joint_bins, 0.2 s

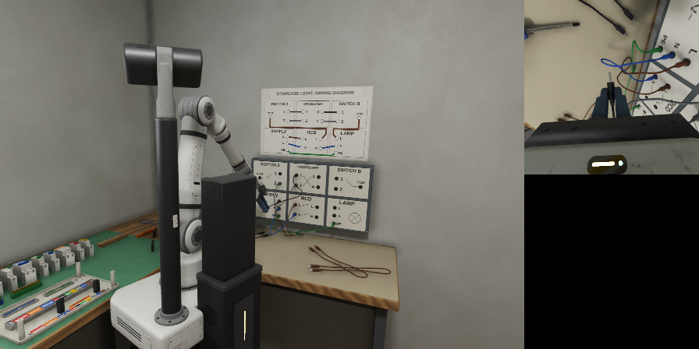R joints 79 6 128 -46 26 -57, 85 -474 179, -22 -50 -84, 34 -84 42, 10. Torso joints 480. Base. Camera -730 605 556, 61 -78 -16, -79 -62 2

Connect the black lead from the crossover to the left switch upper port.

126 124 110 182 142 137 1 128 128 128 128
